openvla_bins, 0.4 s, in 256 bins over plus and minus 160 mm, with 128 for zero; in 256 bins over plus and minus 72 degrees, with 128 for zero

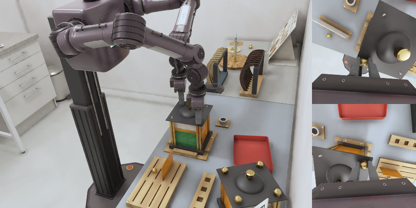R 176 62 1178, 10 84 53, -14 54 -83, 21. L 118 -17 1316, 11 84 53, -14 54 -83, 21. Base. Camera 882, -11 -84 -53

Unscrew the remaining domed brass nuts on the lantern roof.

128 128 128 118 51 79 23 128 128 128 118 51 80 23 128 128 128
